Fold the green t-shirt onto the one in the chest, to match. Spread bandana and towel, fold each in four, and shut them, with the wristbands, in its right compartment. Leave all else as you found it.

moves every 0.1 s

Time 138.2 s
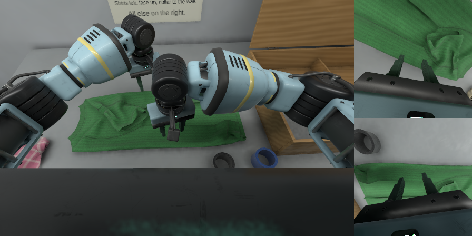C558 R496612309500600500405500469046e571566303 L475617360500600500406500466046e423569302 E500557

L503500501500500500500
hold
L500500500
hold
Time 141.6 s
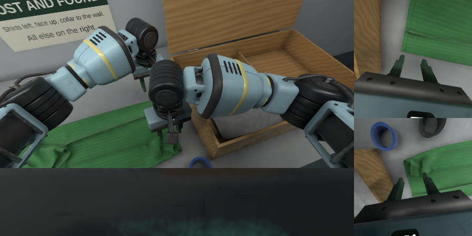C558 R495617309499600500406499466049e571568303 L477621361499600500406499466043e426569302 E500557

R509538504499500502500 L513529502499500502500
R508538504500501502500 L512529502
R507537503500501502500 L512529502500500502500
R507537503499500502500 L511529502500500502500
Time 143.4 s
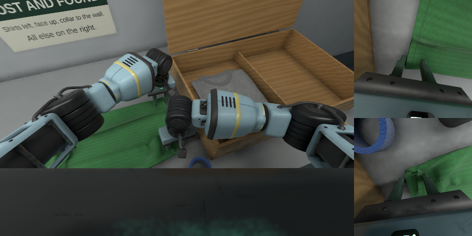C557 R500645311495600498406495467043e577581296 L483644362495600498406495467038e442576300 E500557

R497501500501500500487 L498504499500500499494
R497501500 L497504499
R497501499500500499491 L496504499500500499492
R496501499 L495504498
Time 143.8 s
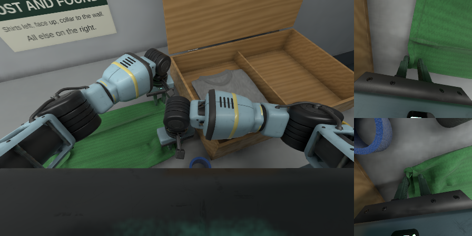C557 R498645310496600499406496467027e575582296 L482643362496600499406495467024e440577300 E500557

R496502499500500500494 L496504499500499500493
R496501499 L496504499
R497501499500500500492 L496505499500500500494
R497502499 L495505498
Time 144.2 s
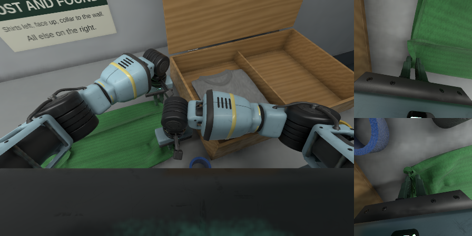C557 R497645310496600499406496467014e574582296 L481643361496600499406495467012e438577300 E500557

R496502499500500500495 L496505498500500499495
R496502499 L495505499
R496502498 L495505499499500500500
R496502498 L494505498
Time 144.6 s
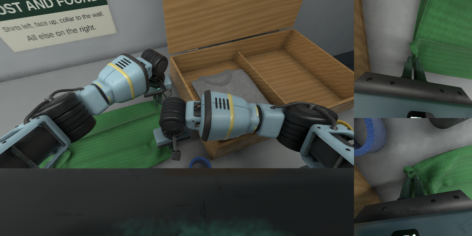C557 R495644309496600499406496467008e573582296 L480643361496600499406496467007e436578300 E500557

R496503498 L494505498
hold
hold
hold
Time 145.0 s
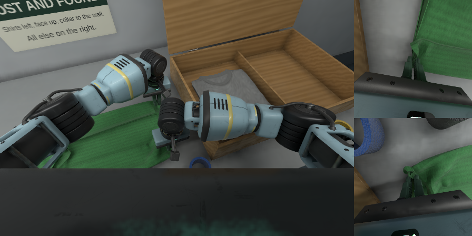C557 R495645309496600499406496467008e572582296 L479643360496600499406496467007e435578300 E500557

R499496499499500498500 L496499499500499500500
R498489499500500497500 L494493498501499499500
R497485499501500497495 L494487498501499498500e482496500
R497482498500500497500 L494483498501500497500
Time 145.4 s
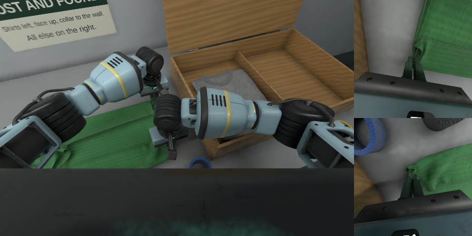C558 R494639308499600500406499467004e571580297 L477639359498600500406498466005e431578299 E500557

R492474495 L490474497
R486466493 L484466495
R482461492e483482509 L481460495
R482462491500499500500e482481508 L480461494
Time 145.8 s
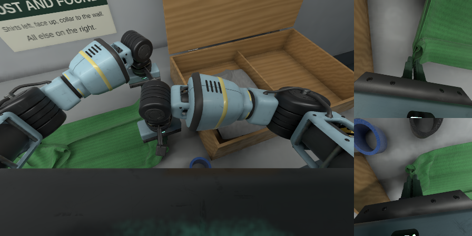C558 R489627306500600499406500467004e565574300 L471626358500600500406500466005e420574300 E500557

R481464491e480483506 L480464493
R480467491 L480466493
R479469492e477481506 L479468492
R479469492e477472507 L478468492
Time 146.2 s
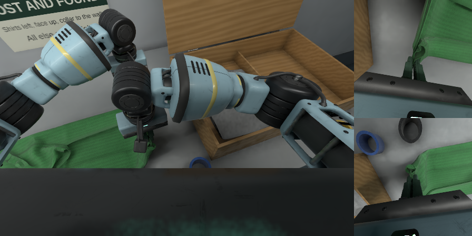C558 R478610302500600499406500466004e555566303 L461609354500600500406500467005e410569299 E500557

R479469492e478468506 L478468493e477479498
R481471492e480466504 L480469493e476472498
R489483495e488478502 L488482495e485481499
R496495498
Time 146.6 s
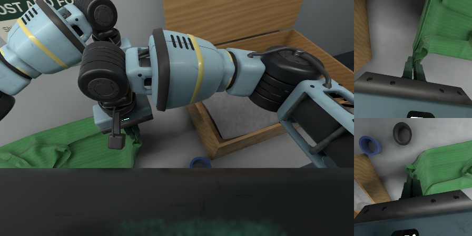C557 R472600300500600500406500466004e548554305 L455599352500600500406500467005e401560298 E500557

L500501501
hold
hold
R500500499500500499500
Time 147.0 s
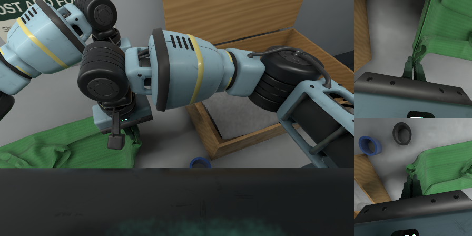C558 R472600300500600499406500466004e548554305 L454599352499600500406499466005e401560298 E500557

hold
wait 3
R500500500
B500501500
B499504500
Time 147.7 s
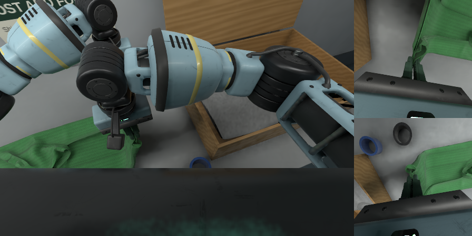C558 R472600300501600499406500466004e547554305 L454599352499600500406499466005e401560298 E500557

B497507500
B495511500
B494516500
B493520500
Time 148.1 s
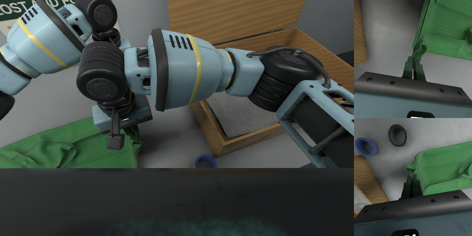C558 R472600300500600499406500466004e547554305 L454599352499600500406499466005e401560298 E500557

B492523500
B491526500
B490529499
B489532499
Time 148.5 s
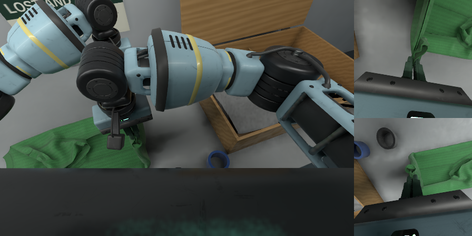C558 R472600300501600499406500466004e549554306 L454599352499600500406499466005e403560298 E500557

B488534500
B487535500
B487536500
B487537499
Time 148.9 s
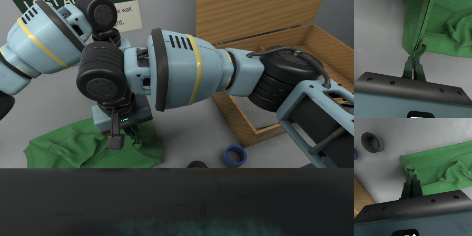C558 R472600300501600499406500466004e549554306 L454599352499600500406499466005e403560299 E500557

B487538499
B487538500
B487537500
B487535500
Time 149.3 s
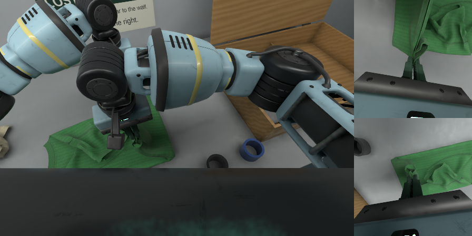C558 R472600300501600499406500466004e549554306 L455599352500600500406500467005e403560299 E500557

B488534499
B489532499
B489530500
B490527500
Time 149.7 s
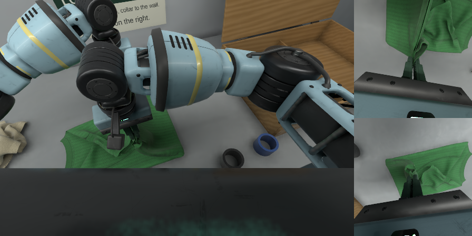C558 R472600300501600499406500466004e549554305 L455599352500600500406500466005e403560298 E500557

B491524500
B493521500
B494518500
B495514500
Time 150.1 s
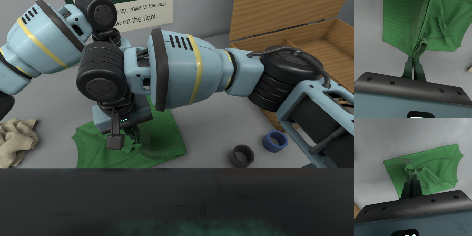C558 R472600300501600499406500466004e548554305 L455599352500600500406500467005e402560298 E500557

B497509500
B498505500
hold
hold
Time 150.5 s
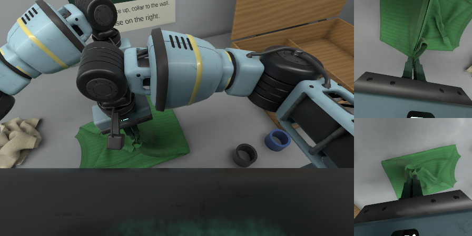C558 R472600300501600499406500466004e547554305 L455599352500600500406500467005e401560298 E500557

hold
hold
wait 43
R501500500 L501500500
R502500501 L502500501 B500501500
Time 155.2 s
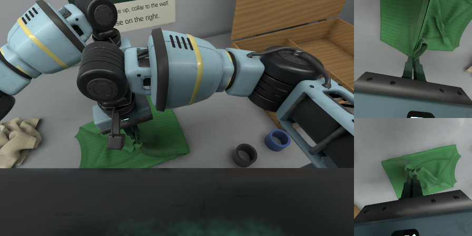C558 R472600300501600499406500466004e547554305 L455599352499600500406499466005e401560298 E500557

R503500501 L503500501 B499503500
R504500501 L504500502 B498505500
R506500502 L506500502 B498506501
R507500502 L508500502 B498507501
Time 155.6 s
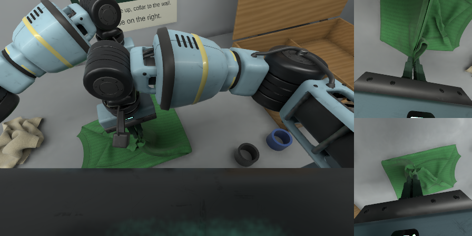C558 R474600301501600500406500466004e550554306 L457599353499600500406499467005e404560299 E500557

R509500503 L509500503 B497508501
R510500503 L510500504 B497509500
R511500503 L511499504 B497510501
R512500504 L512500504 B496512501
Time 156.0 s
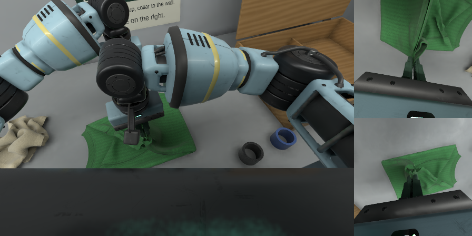C558 R479600302500600499406500466004e554554306 L462599354499600500406499466005e408560301 E500557

R513500505 L513500505 B495513501
R513500504500501500500 L513500505 B495513501
R514500504 L514499505500501500500 B496513501
R515500505 L516500505 B496514501
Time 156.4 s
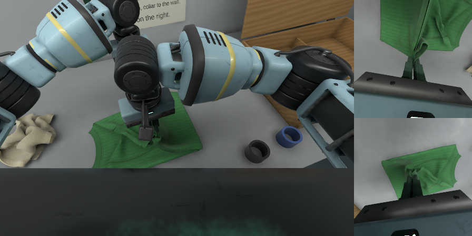C557 R485600304500600500406500467004e561554307 L468599356499600500406499467005e414559303 E500557

R515500506 L517500506 B495515501
R515500505 L516501506 B495515501
R516499504 L516500505501500500500 B495516501
R517500505 L517500505 B494516501
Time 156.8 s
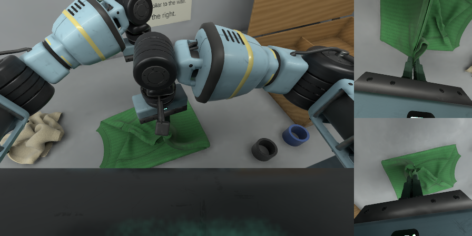C558 R491600306500600500406500467004e567555306 L474600358499600500406499467005e421559305 E500557

R516500506 L517500506 B494516501
R516500505 L516499506 B495515501
R516500505500501499500 L516499506 B495515501
R516500505 L516500506500501500500 B495515502
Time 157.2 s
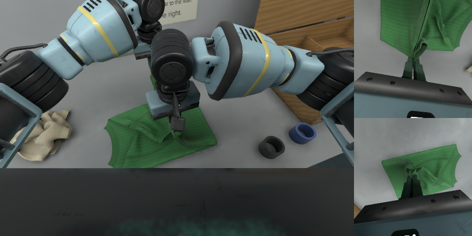C558 R499600309501600499405501468004e574555306 L483599361499600500405499468005e429557306 E500557

R515500505 L516500505 B495515502
R514500505e515497498 L515500504 B495514501
R513500504e514497498 L514500504 B496513501
R513500504e514498497 L513500505 B496512501
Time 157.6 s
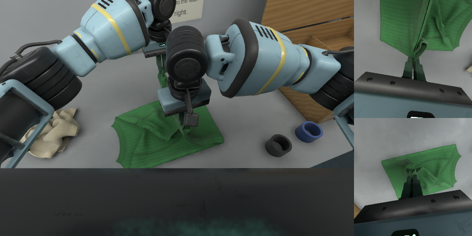C558 R505600311501600500405501468004e581554305 L489599363499600500405499468005e437556307 E500557

R513500504 L513500505 B496512501
R511500503 L511500504 B496511500
R510500502500501500500 L509500503 B497510500
R509500503 L509500503 B497508501
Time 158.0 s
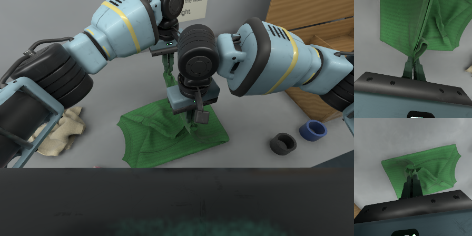C557 R510600312501600500405501468004e585554303 L494600365499600500405499468005e443554307 E500557

R508500503 L508500503 B498507501
R506500502 L507500502 B498506501
R505500501 L505500502 B498505500
R503500500 L504500501 B499503500
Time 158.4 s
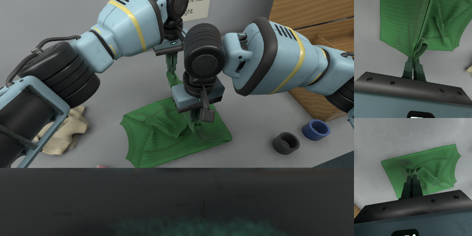C558 R512600313501600500405501468004e587554302 L496600365499600500405499468005e447553307 E500557

R502500500 B500502500
R502500501 L501500501
hold
hold
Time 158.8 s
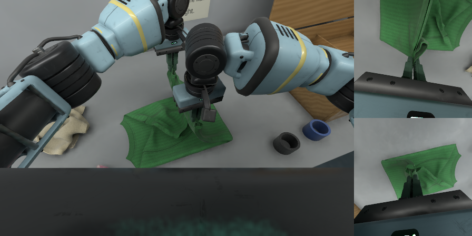C558 R513600313501600500405501468004e588554302 L497600365499600500405499468005e448553306 E500557

hold
hold
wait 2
R498501499 L498501499
R489508496501500498500 L489508496501500498500
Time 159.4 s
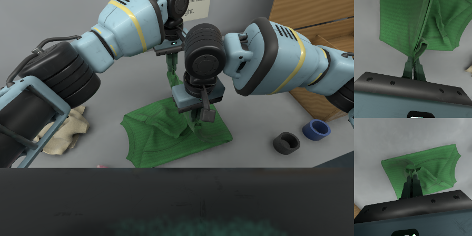C558 R513600313501600500405501468004e587554302 L497600365499600500405499468005e447553307 E500557

R480516492501500497500 L480515492501500496500
R474519490501500496500 L474519490501500495500
R474518490502500496500 L474518490502500495500
R475519489502500496500 L476518490502500496500
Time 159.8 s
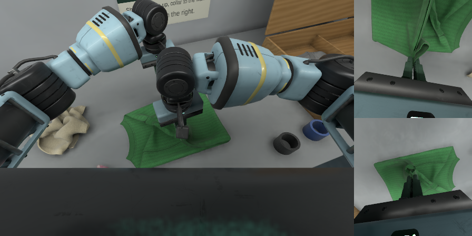C558 R502609309508600502406508468004e576558305 L486608361507600503405507468005e430562305 E500557

R476519489502500497500 L476518490501500496500
R476518490501500497500 L476519490501500495500
R476518491501500496500 L476519490502500495500
R478518492502500496500 L479518492502500496500
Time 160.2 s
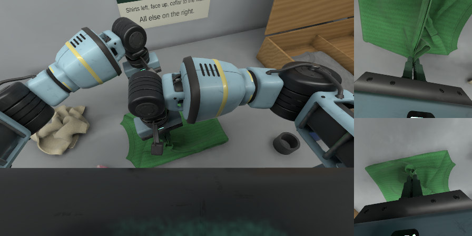C558 R491617305514599504406514468004e562562305 L475616357514599505406515469005e415571300 E500557

R482517493502500497500 L482517493501500497500
R485517493501500497500 L484516494501500497500e479508489
R485517494501500496500 L484517494501500496500e480508488
R484517494501500496500 L484517494501500496500e481509487
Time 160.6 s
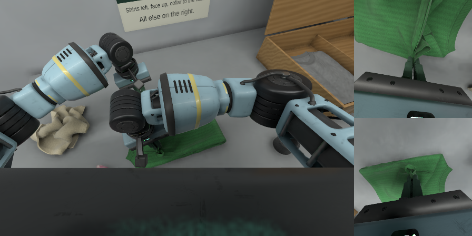C558 R484624302519598506407520469004e551565303 L468624354519598507407520469005e405575294 E500557

R483516494502500497500 L484517494501500496500
R484517493502500497500 L484517494501500496500
R485515494501500497500 L485515495502500496500
R491509496500500498500 L491510496
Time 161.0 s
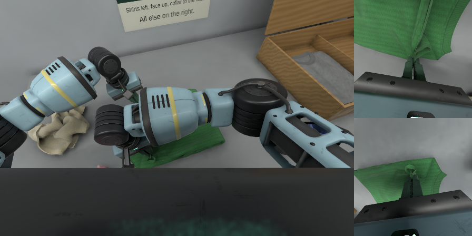C558 R477631299524597508408525469004e541568300 L461631351525597508409526469005e398579288 E500557

R497503498500500499500
hold
hold
hold
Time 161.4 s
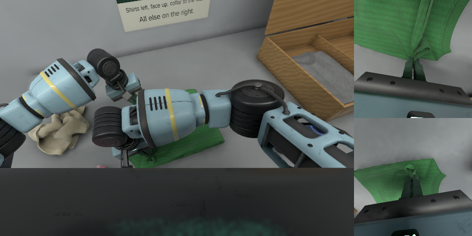C558 R477632299524597508408526469004e539569299 L461631351525597509408526469005e397580288 E500557

hold
hold
hold
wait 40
R496504499501500499500 L496505499500500499500
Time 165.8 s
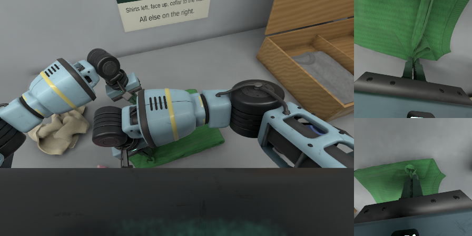C558 R477632299524597508408526469004e540569299 L461631351525597509408526469005e397579288 E500557

R493509497501500498500 L492509497
R491511496501500498500 L490511496500499498500
R491510496501500498500e486501494 L491510496501499498500
R492510496501500498500 L491510496501500498500
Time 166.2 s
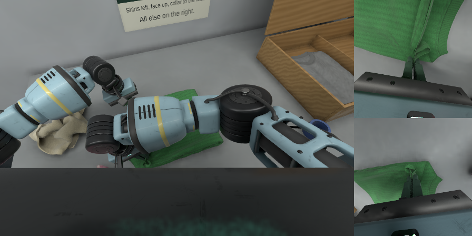C558 R473636298528596510409529469004e534570297 L457636350527596509409529469005e394581284 E500557

R492509497500500498500 L492509497501500498500
R495506498 L495506498
hold
hold
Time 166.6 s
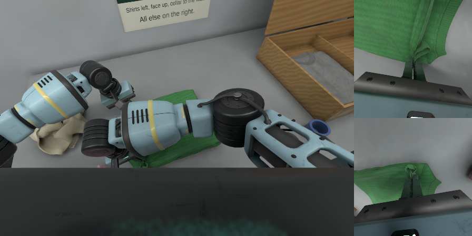C558 R471638297529595510410531469004e531571295 L456638349529595510410531469005e392582282 E500557

hold
hold
R500501500501500500514 L499501500500501500512
R499501499 L499501500
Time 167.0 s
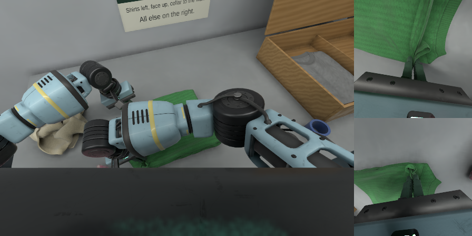C558 R471638297529595510410531469006e531571295 L455638349529595510410530470007e392582282 E500557

R495501498499500503500 L494501498499500502500
R491500497497500506500 L489500496498500504500
R489500496497500508500 L486500495498500505500
R488501495497500508500 L486501495498500505500
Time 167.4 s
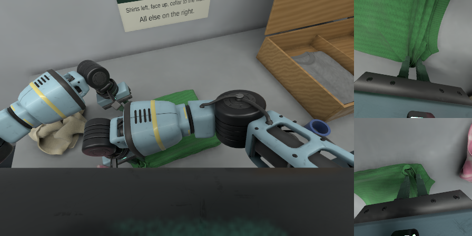C558 R467639296520598507407521469018e532572295 L450638347523597507408524469017e391581282 E500557

R487501495497500508500 L487501495498500505500
R487500496497500508500 L487500495498500506500
R488500496497500508500 L486500496498500506500
R489497496497500508532 L487498496498500506532
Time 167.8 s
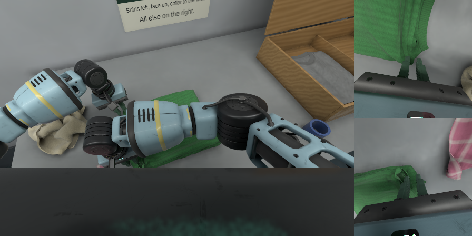C558 R462639294508600503406509468018e533574295 L445638346515599505406516469018e389580282 E500557

R495484497498500506500 L493485495498500507500
R501470498499500504500e510487510 L499470495497500508500
R504463499499500504500e511483511 L502463495497500508500e503482513
R504465500499500503500 L503467495497500508500e504483513
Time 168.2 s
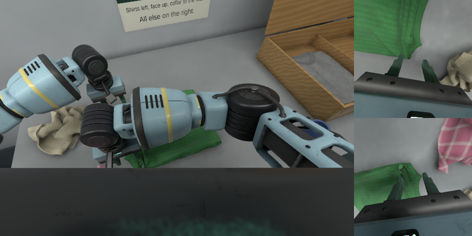C558 R462626293501600501405501468050e537570298 L444626343503600501405503468049e389575285 E500557

R502478500 L501479497498500505500
hold
hold
R500500500 L500500500
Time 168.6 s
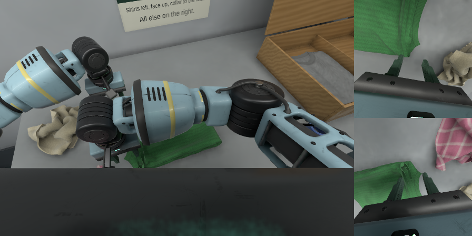C558 R462622293501600501405501468050e538568299 L444622342500600500405500468049e390572287 E500557

R503502500500500500506 L502502500500500500505
R513510502500500498500 L508510502501500498500
R524519505501500496500 L514519505502500496500
R529522507501500495500 L517522506502500495500
